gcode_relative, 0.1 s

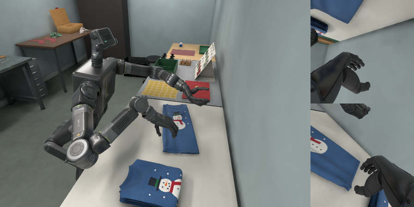R 490 -289 122, 14 2 -99, 99 10 14, 52, tips 15 14 124, 21 80 125, 4 80 125, -13 81 122, -28 83 109. L 693 -103 253, 93 -23 29, -2 74 68, 52, tips 14 -14 124, 21 -80 126, 4 -81 125, -12 -81 122, -28 -83 110. Base. Camera 510 -1007 747, -9 84 -53, 99 11 1

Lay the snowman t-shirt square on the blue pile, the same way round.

T1 G91 G1 X0.0 Y0.0 Z0.0 A0.0 B0.0 C0.0 S51.8
T2 G91 G1 X-3.5 Y-0.7 Z-3.9 A-3.2 B6.8 C0.1 S51.7
